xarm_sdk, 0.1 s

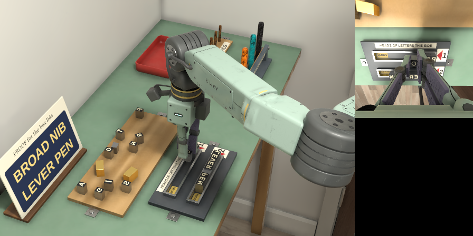R 633 -61 863, 0 0 -100, -48 -88 0, 12. Base. Camera 753 871 1685, -9 -78 -62, -99 10 1
arm.set_servo_cartesian([632.6, -60.8, 863.3, -179.8, -0.1, -28.6])
arm.set_gripper_position(87)
base.move(0.0, 0.0, 0.0)

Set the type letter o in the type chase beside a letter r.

arm.set_servo_cartesian([633.0, -61.3, 857.1, -180.0, 0.1, -28.8])
arm.set_gripper_position(67)
